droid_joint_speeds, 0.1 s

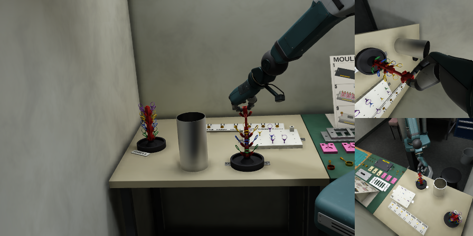R joints -1 5 126 2 -69, 575 -16 210, 45 -55 -70, 62 76 -20, 3, tips 15 34 124, 16 60 125, 7 44 64. Torso joints 577. Base. Camera -373 868 653, 79 -51 -34, -57 -82 -8

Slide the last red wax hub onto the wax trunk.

[0.01, 0.05, 0.02, -0.07, 0.00, 1.00, 0.000, 0.000, 0.000, 0.000, 0.000, 0.000, 0.000, 0.000, 0.000, 0.000, 0.000, 0.000, 0.00]
